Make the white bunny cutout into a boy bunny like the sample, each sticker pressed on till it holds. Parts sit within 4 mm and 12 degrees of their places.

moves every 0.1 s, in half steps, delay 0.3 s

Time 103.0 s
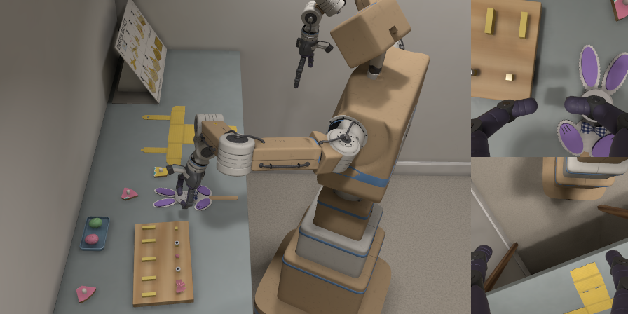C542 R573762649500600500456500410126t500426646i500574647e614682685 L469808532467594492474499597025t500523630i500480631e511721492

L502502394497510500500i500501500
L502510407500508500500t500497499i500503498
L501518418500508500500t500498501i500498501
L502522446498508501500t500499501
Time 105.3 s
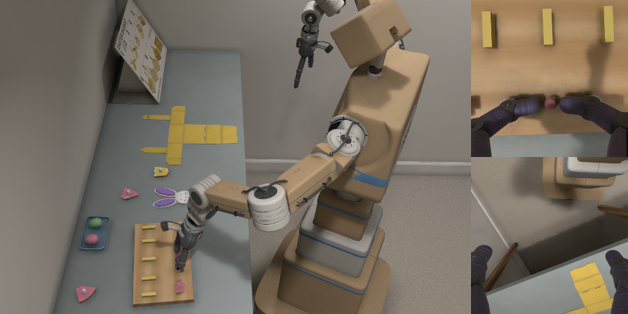C542 R573762649500600500456500410126t500426646i500574647e614682685 L469821490466594497489499599019t500518630i500483630e530731461

Lt500497500i500505500
Lt500502500i500505500
Lt500501499i500501499
Lt500498498i500503497
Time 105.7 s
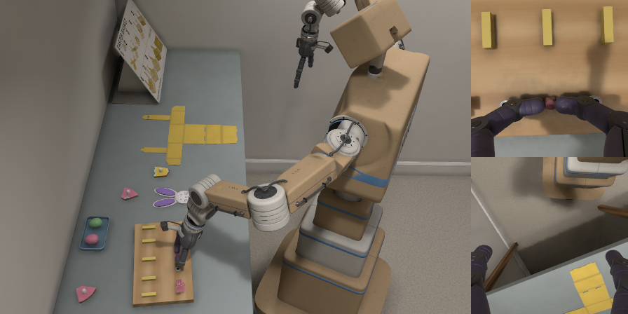C542 R573762649500600500456500410126t500426646i500574647e614682685 L469821490466594497489499599008t500513630i500488630e530731461

Lt500495497i500506496
hold
Lt500495498i500507497
L503488500t500496498
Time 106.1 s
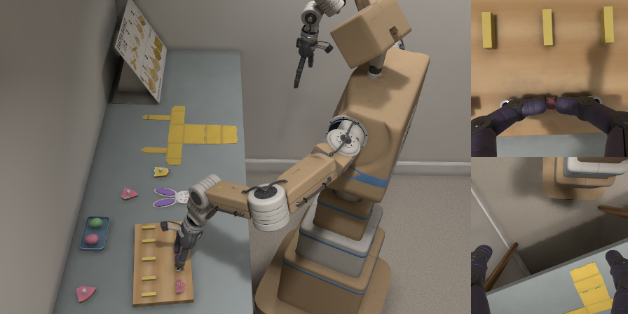C542 R573762649500600500456500410126t500426646i500574647e614682685 L469821490466594497489499599007t500513630i500490630e530731461

L503480500t500497499i500504498
L502464506t500498499i500503499
L504454517
L505448549498502501500
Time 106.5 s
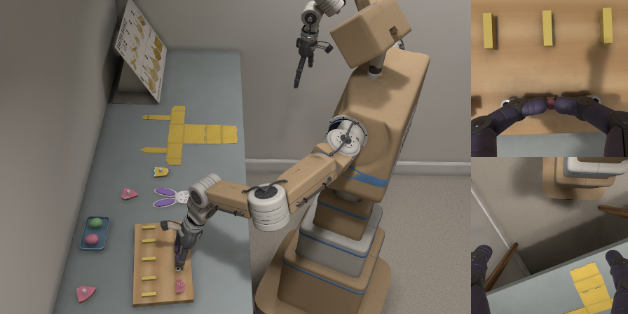C542 R573762649500600500456500410126t500426646i500574647e614682685 L469820490466594497489499599006t500513630i500490630e530731460

L505450577498504501500i500503498
L506464600499504498500t500497499i500504498
L507484607499502498500
L507494610500502500500
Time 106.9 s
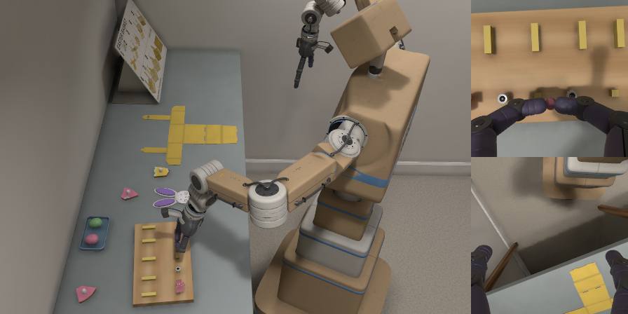C542 R573762649500600500456500410126t500426646i500574647e614682685 L469811497465594497490500600007t500513630i500490631e529728461

L505496611500504500500
L506496613
L507498610502504499500
L507504610
